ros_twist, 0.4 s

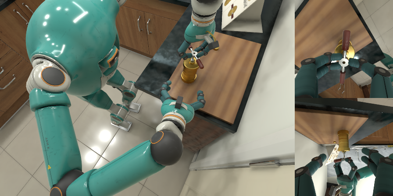R 498 -96 960, -3 89 -45, -100 -4 -1, 88, tips 0 -53 145, 12 52 147, -12 52 146. L 497 45 973, 1 3 -100, -77 -64 -3, 13, tips 0 18 130, 12 -11 131, -12 -13 131. Base. Camera 519 -351 1407, -25 38 -89, 93 36 -11

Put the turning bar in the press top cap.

right_twist: {linear: {x: 0.000, y: 0.000, z: 0.000}, angular: {x: 0.00, y: 0.00, z: 0.00}}
right_gripper: {position: 0.088}
right_thumb: {thumb_x: 0.000, thumb_y: 0.000, thumb_z: 0.000}
right_index: {index_x: 0.000, index_y: 0.000, index_z: 0.000}
right_middle: {middle_x: 0.000, middle_y: 0.000, middle_z: 0.000}
left_twist: {linear: {x: -0.003, y: -0.004, z: -0.020}, angular: {x: 0.00, y: 0.00, z: 0.00}}
left_gripper: {position: 0.000}
left_thumb: {thumb_x: 0.000, thumb_y: 0.000, thumb_z: 0.000}
left_index: {index_x: 0.000, index_y: 0.000, index_z: 0.000}
left_middle: {middle_x: 0.000, middle_y: 0.002, middle_z: -0.003}
cmd_vel: {linear: {x: 0.000, y: 0.000}, angular: {z: 0.000}}
